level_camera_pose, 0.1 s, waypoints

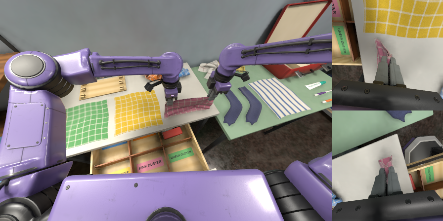R 222 429 346, 0 100 1, 12 1 -99, 8. L 17 443 325, 0 100 0, -12 0 99, 7. Base. Camera 650, 0 85 53, 100 0 0
R556607336500600501512501401008 L504611331500600500488500599007 B500500500

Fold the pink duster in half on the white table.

R556610336500600501510501401007 L504612332500600500488500599004 B501500500
